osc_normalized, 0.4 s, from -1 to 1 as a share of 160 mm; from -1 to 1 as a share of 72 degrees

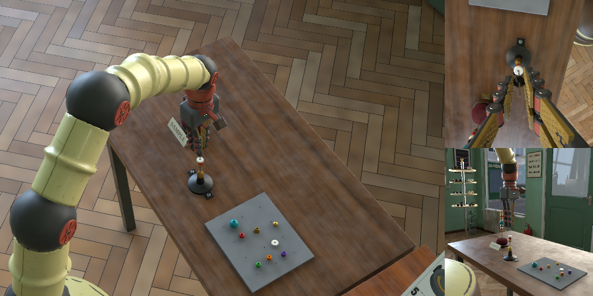R 642 59 192, -1 0 -100, -97 23 1, 16. Camera -192 -575 1602, 49 33 -81, 58 -82 2

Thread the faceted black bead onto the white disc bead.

[0.003, -0.004, -0.231, 0.001, -0.001, -0.003, 1.00]
